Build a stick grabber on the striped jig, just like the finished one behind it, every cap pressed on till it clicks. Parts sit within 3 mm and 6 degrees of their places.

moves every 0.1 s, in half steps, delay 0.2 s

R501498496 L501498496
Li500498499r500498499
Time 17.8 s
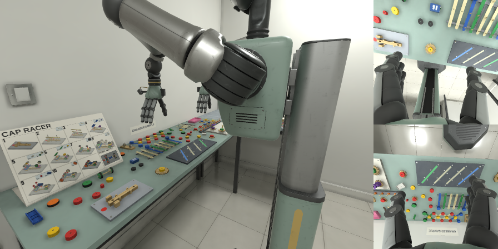C516 R531551520501600499455499411126t500425645i523574647m500574647r477574647e600452522 L464548454499600500545501589126t500576645i523426647m500426647r477426647e459457382

Li500490495r500490495
Li500486493r500486493
Li500480489r500480489
Li500485491r500485491
Li500487491r500487491
Li500491493r500491493
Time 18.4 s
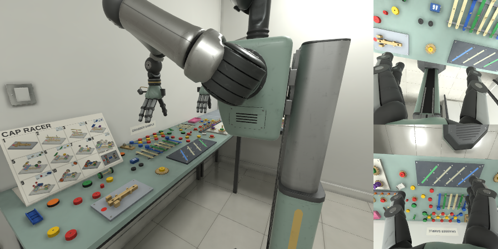C516 R530551520501600499455499411126t500425645i523574647m500574647r477574647e600452522 L464547454499600499545501589126t500576645i523406636m500426647r477406636e459457382

hold
hold
Ri500503499r500503499
Ri500511495r500511495
Ri500517491r500517491
Ri500521487r500521487
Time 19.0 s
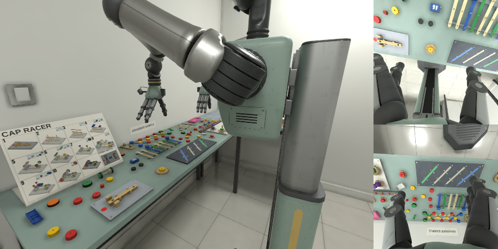C516 R530551520501600499455499411126t500425645i523577645m500574647r477577645e600452522 L464547454499600499545501589126t500576645i523398630m500426647r477398630e459457382

Ri500516489r500516489
Ri500511492r500511492
Ri500507495r500507495
Ri500505496r500505496
hold
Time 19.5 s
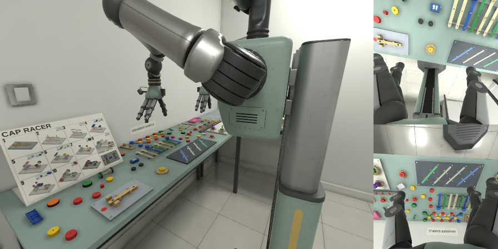C516 R530551520501600499455499411126t500424645i523600631m500574647r477600631e600452522 L464547454499600499545501589126t500576645i523398630m500426647r477398630e459457382

hold
R502498501i500502498r500502498
R505498504499504502500
R507500504499506502500
R510500507501506503500
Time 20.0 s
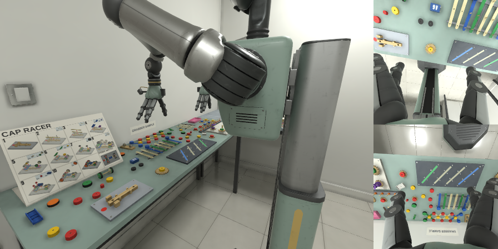C516 R531551521500600499454499411126t500424645i523600631m500574647r477600631e601453522 L464548454500600500545501589126t500576645i523398630m500426647r477398630e459457382

R511500512501508504500i500503497r500503497e517508499
R513502512498510506500e521514500
R515504513496512505500e525518501
R516506515496514505500
R516508515498514506500
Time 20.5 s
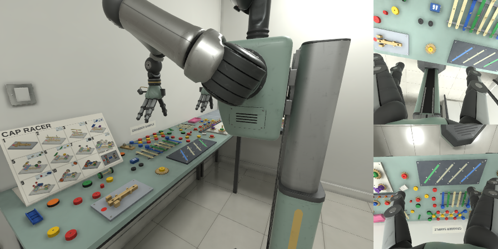C516 R534552524496600497446496416126t500424645i523601631m500574647r477601631e608456522 L464548454500600500545501589126t500576645i523398630m500426647r477398630e459457381

R517512514498514508500
R517516512496514507500
R516520509494514506500e527540508
R513522506492514506500e528546511
R510526503492512506500e524550512 L501500498
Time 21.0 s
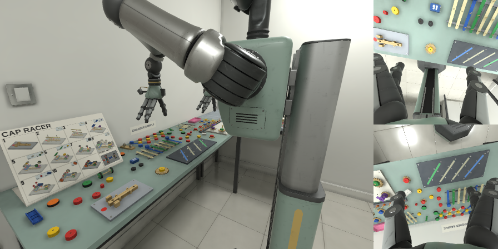C516 R537556528489599494436488424126t500424645i523600631m500574647r477600631e617465522 L464547454500600500545501589126t500576645i523398630m500426647r477398630e459457381

R506530500492512506500e522552511
R502534494491510508500e515558511
R497534491490508505500e510562516
R491536487490506505500e504560516
R486538483490504505500e497558516
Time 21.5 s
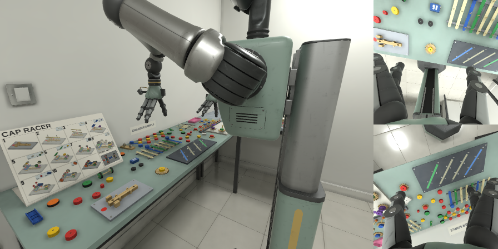C516 R538566528482597485429477433126t500424645i523601631m500574647r477601631e622479525 L464548455499600500545501589126t500576645i523398630m500426647r477398630e459457382

R481536480491502503500e492556519
R478536476493502502500e481556519
R475536473493500502500e480554519
R472530475494496500500e470548522
R471528472496494499500e462540522
